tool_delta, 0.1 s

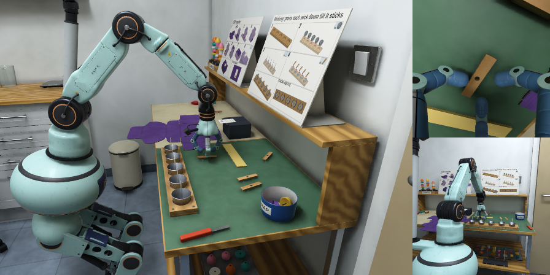R -1 482 1016, -1 100 0, -5 0 100, 38, tips 0 -27 132, 24 14 133, -23 14 132. Base. Camera 503, 0 38 93, 100 1 0

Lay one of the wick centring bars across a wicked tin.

R499500500500499500501t500500500i500500500m500500500 B500500500
